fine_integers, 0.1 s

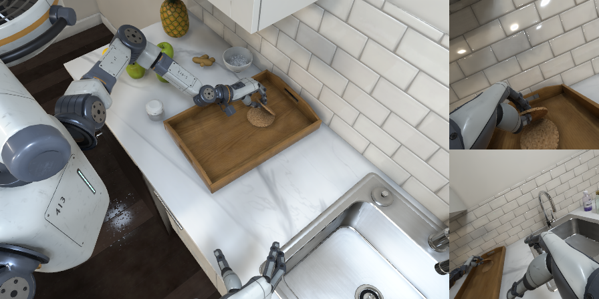R 453 -44 1180, -12 90 -42, 98 18 10, 96, tips 15 -12 123, 21 106 124, 4 106 125, -13 107 122, -28 104 102. L 467 519 1000, 57 16 -81, -58 -62 -53, 2, tips 15 -35 124, 23 -52 125, 7 -53 125, -10 -43 56, -22 -42 50. Camera 426 -228 1837, -6 54 -84, 99 12 0
45277,-4439,117991,-13197,-16951,-9588,9600,1492,-1201,12307,2112,10563,12425,394,10631,12533,-1256,10666,12163,-2815,10435,10224,46736,51851,99973,-24307,10806,-6651,235,1480,-3499,12393,2315,-5151,12497,652,-5318,12483,-1034,-4288,5607,-2196,-4190,5048

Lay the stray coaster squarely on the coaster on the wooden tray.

45292,-4425,117980,-13198,-16951,-9586,9600,1492,-1200,12307,2113,10562,12425,393,10631,12533,-1256,10666,12164,-2815,10434,10224,45666,50712,98271,-24323,10819,-6639,721,1480,-3199,12393,2315,-5551,12496,652,-5618,12483,-1070,-4237,5576,-2158,-4189,5040
